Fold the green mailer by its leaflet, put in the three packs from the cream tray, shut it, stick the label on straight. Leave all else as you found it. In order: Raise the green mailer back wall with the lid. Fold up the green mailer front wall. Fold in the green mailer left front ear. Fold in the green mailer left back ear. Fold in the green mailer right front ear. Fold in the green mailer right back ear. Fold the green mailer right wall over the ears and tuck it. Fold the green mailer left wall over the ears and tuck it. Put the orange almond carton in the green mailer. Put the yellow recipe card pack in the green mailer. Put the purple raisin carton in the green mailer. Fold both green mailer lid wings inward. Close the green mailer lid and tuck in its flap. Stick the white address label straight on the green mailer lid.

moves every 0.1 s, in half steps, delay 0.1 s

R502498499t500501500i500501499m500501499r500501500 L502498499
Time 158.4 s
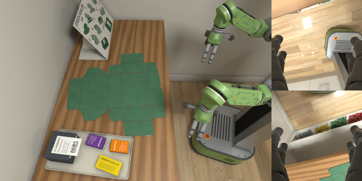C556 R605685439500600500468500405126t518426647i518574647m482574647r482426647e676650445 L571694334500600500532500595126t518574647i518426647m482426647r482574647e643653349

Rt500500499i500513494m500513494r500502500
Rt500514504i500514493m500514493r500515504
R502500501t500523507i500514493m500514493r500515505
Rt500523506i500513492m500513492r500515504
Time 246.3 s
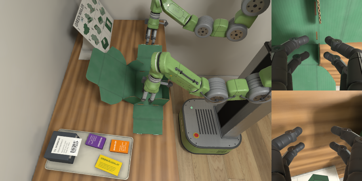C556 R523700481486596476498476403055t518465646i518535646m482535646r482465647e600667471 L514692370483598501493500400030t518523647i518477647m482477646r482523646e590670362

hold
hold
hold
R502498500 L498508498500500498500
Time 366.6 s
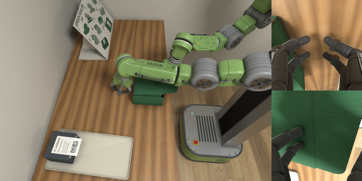C556 R539691395482598501598518494122t518466643i518604627m482603628r482461648e617650428 L482701388484596522404480520026t519521646i518479646m482479647r482521646e567634357

Rr500499499
Rr500497498
Rr500495497
Rr500495497
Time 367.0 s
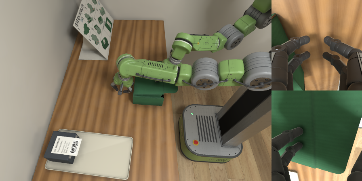C556 R539692395482598501598518494122t518466643i518604627m482603628r482458646e617650428 L482702388484596522404479519026t519521646i518479646m482479647r482521646e567634357

Rr500496498
R502496500t500501499r500501500
Rr500503502
hold
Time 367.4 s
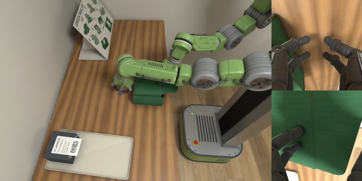C556 R539691395482598501598518494121t518467643i518604627m482603628r482457645e617649428 L482702388484596522404479519026t519521646i518479646m482479647r482521646e567634357

Rt500501499
Rt500502499
Rr500502500e494508498 L504498500e502514500
Rr500503500 L510498499e504522500
R500500502 L516500501e510522499
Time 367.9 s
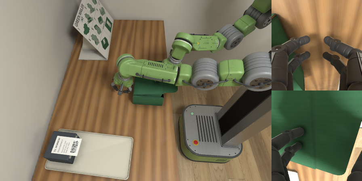C556 R539691395482598501598518494119t518469641i518605627m482603628r482458646e617651428 L482702388484596522404479519026t519521646i518479646m482479647r482521646e568637357

R494500502r500504501 L520498501500502502500e514516499
R488500501500500502500 L524500500e516516499
R482502501500500504500 L520500501
R480508501501500510500r500499500 L516502501
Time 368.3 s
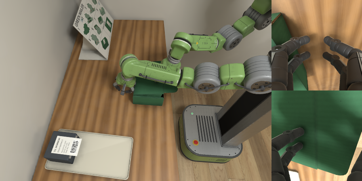C556 R537691395481598501598519494119t518469641i518605627m482603628r482462647e615650428 L486702388483596522404479520026t519521646i518479646m482480647r482521646e572641357

R484516501501500518500r500496499
R490524503502500524500i500501498 L506502502
R492528503502500528500i500501499m500496504r500495499 Lm500495500
R492526503502502530500m500493507 Lm500493501
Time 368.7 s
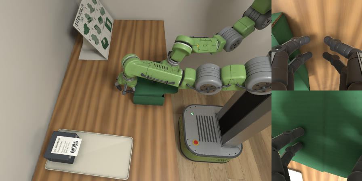C556 R534695395470595502595530494124t518469641i518609623m482607625r482459646e621655429 L486701388483596522404478520024t519521646i518481646m482484646r482521646e572641357

R490520501502502532500m500491508r500499500 Li500498501m500491501
R490514501502500534500i500498502r500502500 Li500497501m500490502
R488510501502500534500i500496505m500488511 Lm500488502
R486508501502500532500 Li500496501m500487502
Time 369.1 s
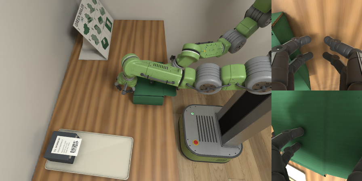C556 R533699396450587503587550495125t518469641i518610622m482608624r482457646e630661433 L486701388483596522404479520024t519521646i518481646m482485645r482521646e572641357

R482502501500502530500i500491509m500493507 Lm500486503
R480496501500502524500m500491508 Lm500485503
R480490501i500491509m500490509 Li500495501m500483503
R486488499501500508500i500493507m500489510 Lm500483503
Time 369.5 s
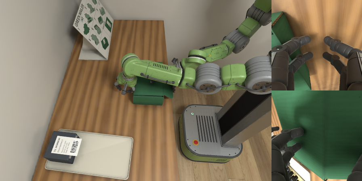C556 R531700396436577504577564495123t518468641i518607624m482605626r482458646e634663435 L486701388483596522404479520025t519521646i518480647m482485646r482521646e572641357

R490492499i500496504m500491508 Lm500482502
Ri500499501 Lm500482502
Lm500482502
Lm500482502
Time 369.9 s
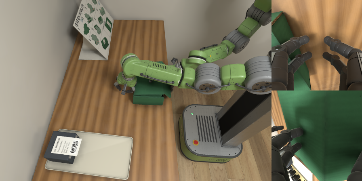C556 R529699396434575505575566496122t518467641i518605627m482603629r482458646e634663436 L486701388483596522404479520028t519521646i518477647m482482646r482521646e572641357

R496498500i500501499m500501499 Li500501499m500482502
Ri500503497 Li500502499m500482502
Rm500501499 Li500503499
R496494500498500498500m500498501
